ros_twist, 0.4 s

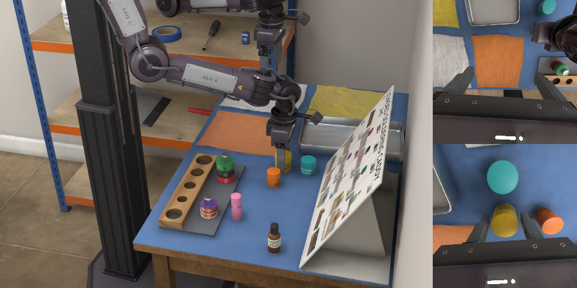R 434 -16 814, 0 0 -100, 8 -100 0, 56. L 360 108 1023, 0 0 -100, 0 -100 0, 110. Base. Camera 809 -1360 1755, -33 78 -54, 93 37 -4

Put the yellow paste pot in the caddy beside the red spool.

right_twist: {linear: {x: 0.000, y: 0.000, z: 0.000}, angular: {x: 0.00, y: 0.00, z: 0.00}}
right_gripper: {position: 0.049}
left_twist: {linear: {x: 0.000, y: 0.000, z: 0.000}, angular: {x: 0.00, y: 0.00, z: 0.00}}
left_gripper: {position: 0.110}
cmd_vel: {linear: {x: 0.000, y: 0.000}, angular: {z: 0.000}}
